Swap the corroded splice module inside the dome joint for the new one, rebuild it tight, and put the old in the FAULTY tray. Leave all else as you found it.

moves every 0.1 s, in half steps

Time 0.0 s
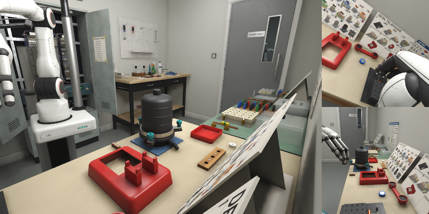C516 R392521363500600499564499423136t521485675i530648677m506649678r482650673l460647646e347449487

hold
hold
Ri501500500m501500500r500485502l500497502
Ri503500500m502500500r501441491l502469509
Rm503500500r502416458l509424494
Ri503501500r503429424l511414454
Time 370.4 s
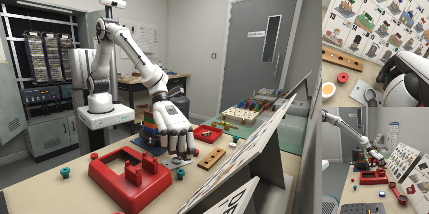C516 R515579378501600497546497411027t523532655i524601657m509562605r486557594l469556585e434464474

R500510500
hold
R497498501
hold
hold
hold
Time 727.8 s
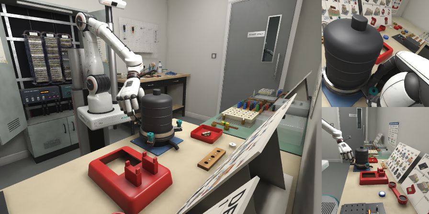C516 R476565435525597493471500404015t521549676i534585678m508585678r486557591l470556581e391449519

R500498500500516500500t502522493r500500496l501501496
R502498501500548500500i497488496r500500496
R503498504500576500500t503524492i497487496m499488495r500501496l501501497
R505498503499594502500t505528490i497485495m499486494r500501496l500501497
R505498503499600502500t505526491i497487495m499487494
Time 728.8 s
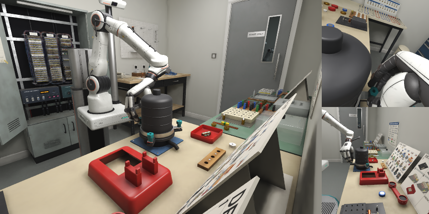C516 R477565435511597477410500457021t519546676i534587678m509588678r486556586l469557578e418450505

Rt501495501i499504500m500504500r500500501l501500501
Rt502495501i500505500m500505500r500500503l500500502
Rr500501505l501498504
Ri500502500m500501500r500501505l501498504
Rr500500503l501499504
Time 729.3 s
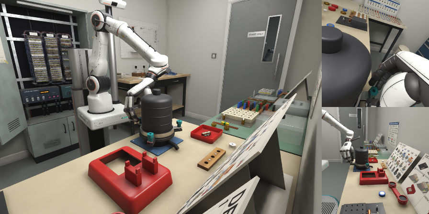C516 R477565435511597477410500457030t521541677i534592678m509593678r486557592l470555582e418450505

Rr500500502
Rr500500502l500500502
hold
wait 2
R498500499500492500500
R495500497501454498500
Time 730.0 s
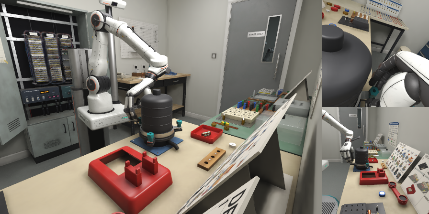C516 R477565435512597478413500451030t521541677i534592678m509593678r486557594l470555585e417450505

R490498497501414498500t501504500i500497500m500497500
R488496498501400498500t501507500i500495500m500495500
R492496498499408497500i500495500m500495500
R494498499498432499500t500506500i500495500m500495500
R495498502498466499500t499500499i500495500m500498500
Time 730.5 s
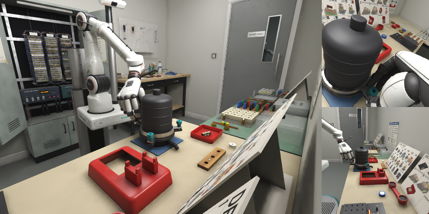C516 R476565435524597493471500404020t522546678i534587678m509587678r486557594l470555585e392449518

Rt499503499i500499500
R498498499t500514496i499494498m499494497r500500498l500500498
Rt503526492i498488496m499488495r500500496l501500496
Rt504534488i497484494m499484493r500500496
Ri497484494r500500496l501501496
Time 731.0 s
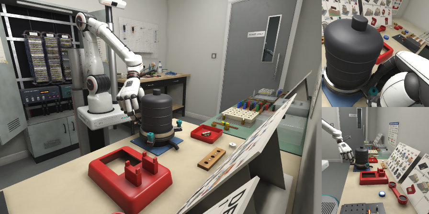C516 R476565435525597493472500404016t521548677i534586678m509586678r486557590l470555581e390449519

R500498500500520500500i497484494r500500496l501501496
R502498501500554500500r500500496
R504498502499580502500m499485493r499501496l500501497
R504500502499594502500t508533488m499484493r499501496l500501497
R504500502500600500500t508527491i497488496m499486494
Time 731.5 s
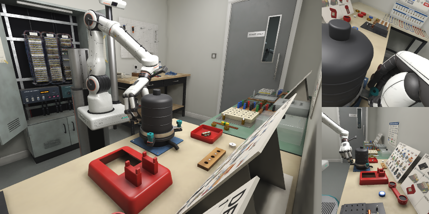C516 R477564435517596479421500438016t516549676i534583677m510588679r486557584l470557576e406448510

R501500503502572501500t505510498i499496499m499494498r500500501l501499500
R498500504502528501500t503499500i500502500m499498499l501499502
Rt502497500i500503500m500499499r501500503
Rt502497500i500503500m500500499r500500501
Rt501497500i500503500m500502500
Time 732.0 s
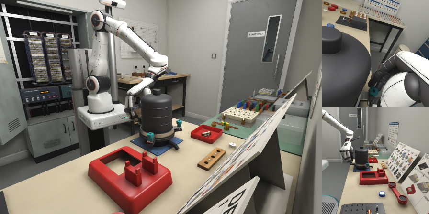C516 R477565435511597476410500457021t518546676i534587678m509590678r487557586l470557577e417450505

Rt501494500i500505500m500504500r500500501l500500501
Rt502495500i500507500m500504500r500500503l500499502
R498498499t503496500i499504500m500501499r499501505
Rt502499500i499501500r499501505l500500502
Rt502500500r499500503l500500502
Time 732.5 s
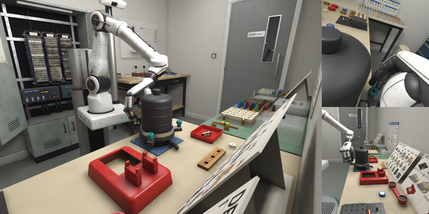C516 R477565435511597477410500457030t520541676i534593678m509592678r486557591l469556580e417450505

Rr500500503l500500502
Rl500500502
Rl501500502
Rr500500501l501500503
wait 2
R498500499500494500500
R495500497500458500500
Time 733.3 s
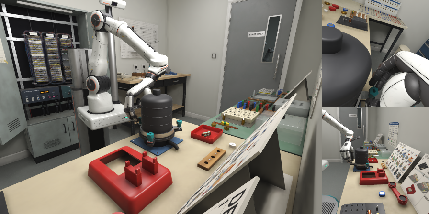C516 R477565435512597477410500455030t521541676i533592678m509592678r486557594l470556584e417450506

R492498498500416500500t500502500i500499500m500498500
R489496499501402498500t500504500i500496500m500495500
R490496497501408498500t500504500
R494498499500428500500t500504500i500496500m500495500
R496498500498464499500t500504500i500496500m500495500
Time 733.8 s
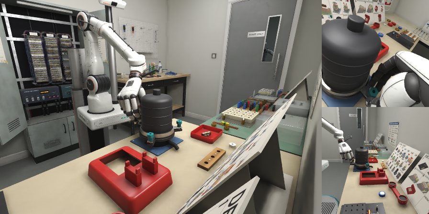C516 R476565435524597492467501406022t522545676i533588678m509588678r486557594l470556584e392449518

Rt500504500i500496500m499500500
Rt500499500i500496500m500501500
Rt501509497i499496498m500494497r500500498l500500499
Rt502519494i498492497m500489496r500500496l501500496
Rt502522493i498491497m499488495r500500496
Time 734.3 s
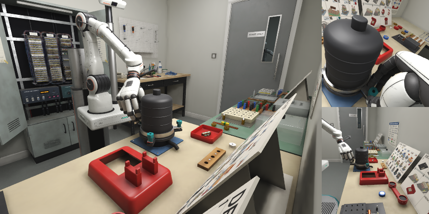C516 R476565435525597493471500404017t522547676i533585677m509586678r486557592l470556583e391449519

R499498502500516500500r500500496l501501496
R501498503500550500500r500500496l501501496
R503500504500576500500t502522493i498490497m500489496r500500496
R505500503500592500500t505525492i498489496m500487495r500501496l500501497
R505500503501600503500t507522493i498490497m499487495r500500497
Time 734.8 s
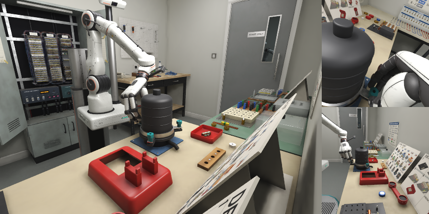C516 R477564435519596481429500430016t515549675i534584678m510587678r486557586l470557577e406448511

R504500502501574503500t505509498i499496499m499494498r499500500l500500499
R502502501502532501500t504499500i500501500m499499499r500500502l501499502
Rt505498501i500502500m500500499
R498500499t505497501i500502500m500501499
Rt502498500i500502500m500502499
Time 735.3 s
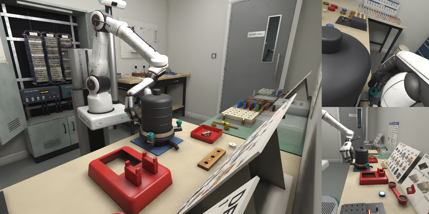C516 R477565436511597477410500457020t517546676i534587678m509588678r487557587l470557578e418450505

Rt501496500i500504500m500504500
Ri499504500m500504500
Rr500500501
Rt502498500m500501500r500500503l500500502
Rt503499501i500501500l500500504
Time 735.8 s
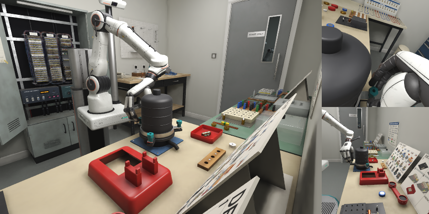C516 R477565435511597477410500457028t518542676i533591678m509593678r487557588l470557579e417450505

Rt503499501r499500503
Rr499500503
Rr499500503l500500502
Rr500500503
R498498499l500499502
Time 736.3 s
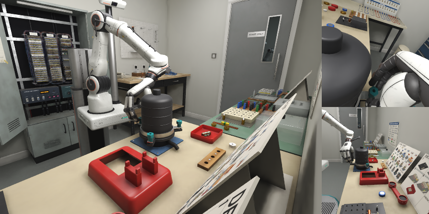C516 R477565435511597477410500457030t521541677i533592678m509593678r486557593l469556583e417450505

R498484499
R498464499t501498500i500501500m500501500
R487458491500486500500i500502500
R469464478500470500500
R451470464501454498500t500499500m500501500
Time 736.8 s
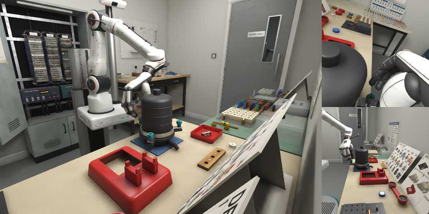C516 R474557433514597478415500447033t521539677i533594678m509593678r486557594l469556584e409449509

R445476454501438498500
R447482451498432499500
R453484452498432499500
R464488458498438499500
R473490465497450501500
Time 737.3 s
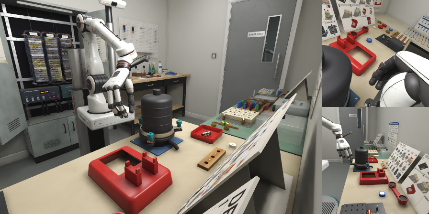C516 R463552422524597490456502410034t521539677i533594678m509594678r486557594l469556584e388450525

R483492473497462501500
R488494475498466499500
R486494476498468499500
R488494475498470499500
R493492476499472497500
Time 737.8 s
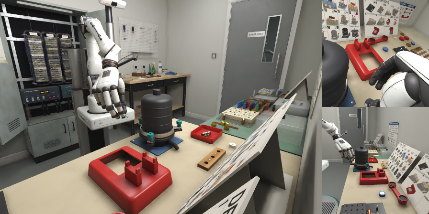C516 R459551415525597499493501400034t521539677i533594678m509594678r486557594l469556584e390451530

R496494478499474497500
R495496479498474499500
R495496479498474499500
R496496478498474499500
R496496478498472499500
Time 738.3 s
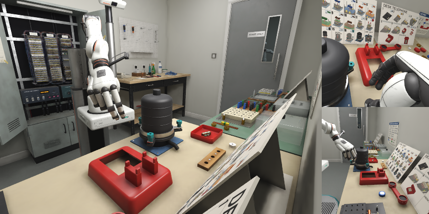C516 R458550409525597505519501402034t521539677i533594678m509594678r486557594l469556584e395449526

R502496476499470497500
R506496476501466498500
R510498473500464500500
R512496474498464499500
R517496473499456497500
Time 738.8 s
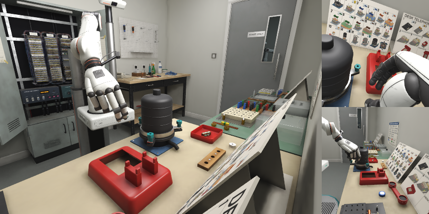C516 R459549403522597512546501411034t521539677i533594678m509594678r486557594l469556584e400448513

R530498466501442498500
R542500464501430498500
R553504465501424498500
R560506469501418498500
R563510477501420498500
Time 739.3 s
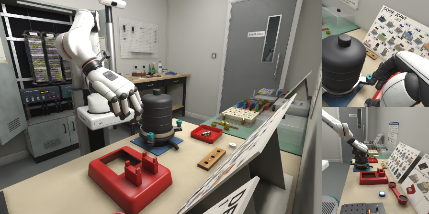C516 R471549394509597524592501461034t521539677i533594678m509594678r486557594l469556584e408454482

R567514482502422496500
R568520487502428496500
R566526492501436498500
R554534497500446500500
R537538499502460501500
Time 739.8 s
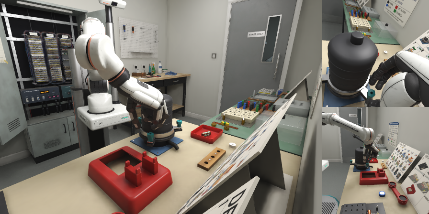C516 R487555390494597525597500524034t521539677i533594678m509594678r486557594l469556584e423473456

R520526502503478499500
hold
hold
hold
R499512502t500501500i500499500m500499500
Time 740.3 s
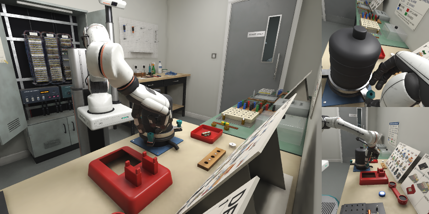C516 R490559390491596525594500533034t521539677i533594678m509594678r486557594l469556584e426478452

R499522502
R499524502
R499520502498500499500t500504500i500497500m500497500
R497514501t500506500i500495500m500495500
R499506502i500495500m500495500
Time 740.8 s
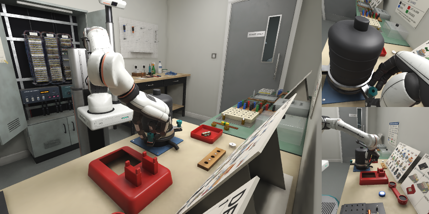C516 R490565390492597525594500533027t521543677i533591678m509591678r486557594l469556584e426479451

Rt500505500i500495500m500495500
R499498502500502500500t500505500i500494500m500495500
Rt500500499i500499500m500495500
R497498501500508500500t500507498i500497499m500497499r500500499
R495500502500538500500t502519494i499491497m500492496r500501496l501501497
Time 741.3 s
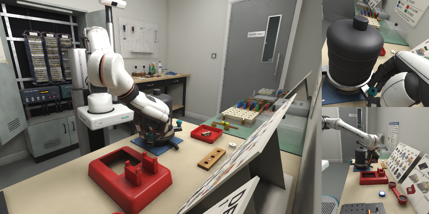C516 R490565390492597525595500530020t521545677i534587678m509586679r486557594l469556584e426478452

R492498502499570502500t503531489i498486495m499487493r500500496l501501496
R491496504497588501500r500500496
R493496505496592498500t506530489i497485494m499487494r500500496l501501497
R494494506496590498500r500500496l501501497
R495494504497582501500t508529489r500501496l501501497
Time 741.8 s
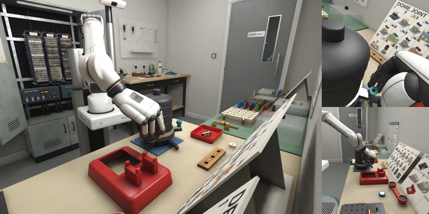C516 R489565391511596524591500458014t518549676i535585678m508585677r486557587l470557579e416460472

R497496505497574501500r500501496l500501497
R497496505497566501500t508525491i497488496m500489495
R498494504497546501500t503511497i498495498m500495498r500499500l500499500
Rt500499500i500501500m499500500r500499502l500499502
Rt501498500i500501500m500501500
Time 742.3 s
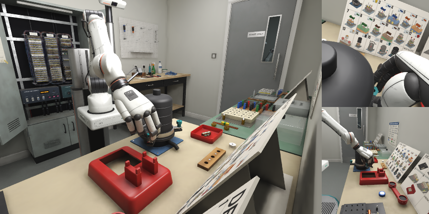C516 R489565391521596516561500420016t517549676i535586678m508586678r486557585l469557577e413453486

Rt501498500i500502500m500501500l501500501
R500498500498482499500t501499500i500502500m500502500
R501498498500456500500t501496500i500504500m500504500r500500501
R502498496500442500500t503495500i499504500m501505500r500500503l500500502
R500498496501436498500t503495500l500498504
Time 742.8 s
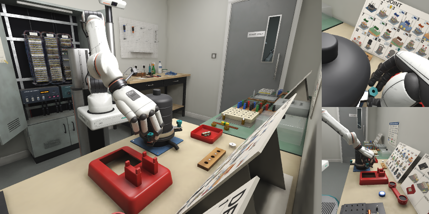C516 R489564391516597519576500435024t518544676i535590678m508589678r487557587l470557578e415456479

R502500496501424498500r499500503
R502500496503414499500t502500501m500499500r499500505l500499505
R504500497503410499500t501504500i500496500m500496500
R504500500503412499500t501504500
R504500502503422499500t500505500i500496500m500496500
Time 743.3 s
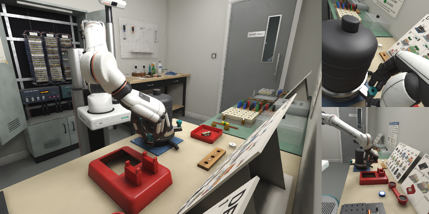C516 R490565390497597524599500513024t521543676i534589678m509589678r486557593l469556585e423472457

R502500501504456500500i500496500m500496500l501500500
R499500502504486500500t500503500i499500500m500496500
Rt500499500i499500500m501500500
R496500503500510500500t501511497i499494498m500495498r500500498l500500498
R495500502500542500500t502523492i498487496m499490495r500500496l501500496
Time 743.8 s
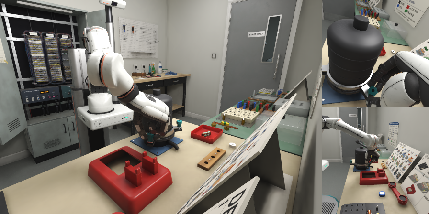C516 R490565390492597524595500530020t521546676i533588678m509586678r486557593l470556584e426477452

R492498502500574500500t503531489i498484495m499485494r500500496
R491496504500588500500m499486494r500500496l501501496
R493496505497592501500t507528490i497485495r500501496l501501496
R495496504497590501500t510527490m499486494r500501496
R495496504497584501500r500501496l500501497
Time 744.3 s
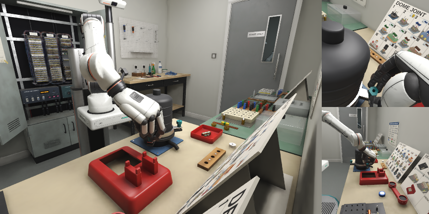C516 R489565391511596524590501456014t516549675i534585678m508585677r486557586l470557578e416460472

R495498504497574501500t511528490r500501496l500501497
R495496504496564500500t510522493i497489496m500489495
R498496504496542500500t504508498i499496499m500495498r500500501l501499500
Rt500499500i500501500m500500499r500499503l500499502
R498498499499504502500t501498500i500502500m500501500
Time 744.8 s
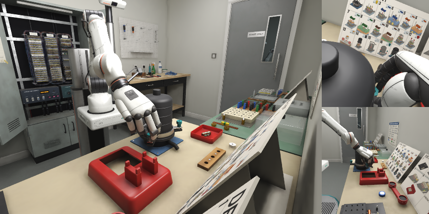C516 R490565391521596516561500421015t515549675i534585678m508586678r486558584l470557576e413453486

R498498499500500500500t501498500i500502500m500501500r500500501
R498498499500478500500t501499500i500502500m500502500
R499498497500454500500t501497500i500504500m500504500l501500500
R502500496500442500500
R502500496501434498500
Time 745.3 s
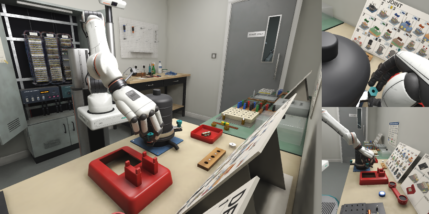C516 R489565391515597520580500440024t516544675i534590678m508590677r486557586l470557577e415456479

R504498497503422499500t502498500m500501500r500500503l500500502
R502498496503412499500t506500501i499499500m501499500r499500508l500499507
R503500499503410499500t505503501i499495500m501496500
R504500500503412499500t503503501l501499505
R504500500503424499500t501503500i500495500m500496500
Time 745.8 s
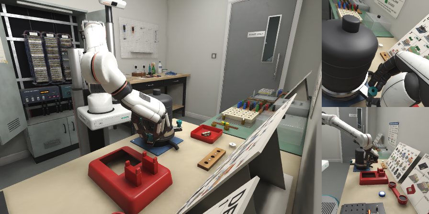C516 R490565390496597524599500514021t521545676i534588678m509588677r486557593l469556584e423472456

R502500501503456499500t501503501i500501500m500496501
Rt500501500i500498499m500501500
Rt501512497i499492498m500496498r500500498l500500498
Rt502522492i498486496m499490495r500500496l501500496
Rt503530488i497483494m499486493r500500496
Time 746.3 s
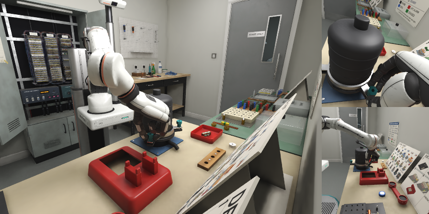C516 R490565390492597524594500533017t521548676i534587678m509586677r486557592l470555583e426478451

Rm499487494r500500496l501501496
R498498504502510501500t503524492i497485495m500489496r500500496l501501496
R495498504500542500500m500490497r500501496
R494498503500570500500t504527490i497484495m500489496r500501496l501501497
R493498505498586499500t506530489i497483495m499488495r500501496l500501497
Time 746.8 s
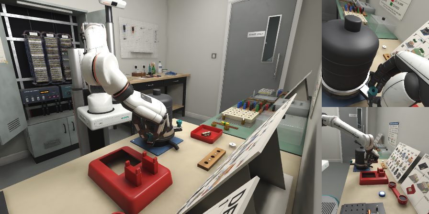C516 R489565390498596527600500506014t517549675i534585678m509585677r486557586l470557577e422471458

R494498503497592501500m499486494r500501496l500501497
R494498503497584501500t508519494i497491497m500491496r500500498l500500499
R495498502498548499500t505504499i499499499m500497499r500500501l501499501
Rt505498501i500503500m500499500r500499503l501500502
R499498497497502501500t505497501i500503500m500499499r500500502
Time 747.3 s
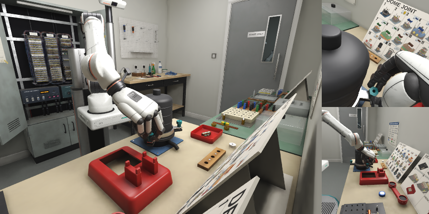C516 R489565391513596524588500452015t512550674i535585678m509587678r486557583l470557576e416459474

Rt504497501i499502500m500501500l500500501
Rt502497500i499502499m500502499
Rt503495500i500504500m500505500r500500502l500499502
Rt505494501i500504500r500500503
Rt504496501l500500504
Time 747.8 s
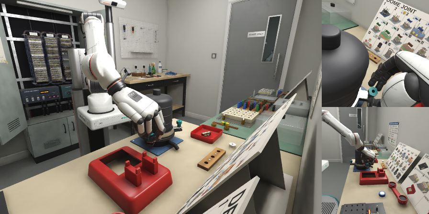C516 R490565391512597523588500452027t518543676i534590678m509591678r486557587l469557578e416459474

Rr500500503l500500504
Rt501500500r500500503l500500502
Rt501500500r500500503l500500502
Rr499500503l501500502
Rr499500503
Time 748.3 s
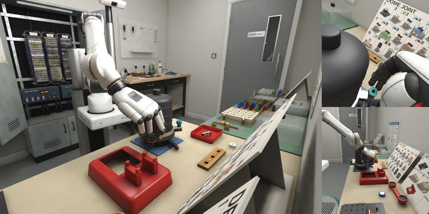C516 R490565391512597523588500452029t521541676i534592678m509592678r486557591l469557583e416459474

hold
Rr500500502l500499501
hold
R496498503
hold
R498498504
hold
